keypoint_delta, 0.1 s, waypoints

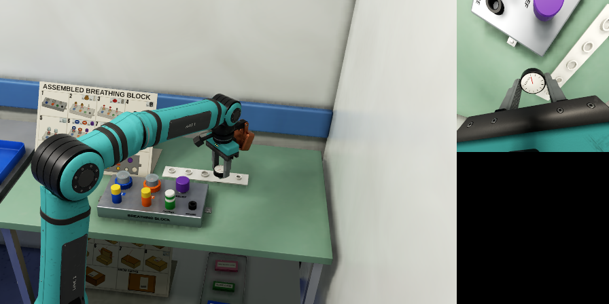R 26 933 1237, 0 100 0, -63 0 77, 46. Base. Camera 1845, 3 57 82, 100 -5 0

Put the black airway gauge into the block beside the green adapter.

R435497411496499502502500495 B500500500
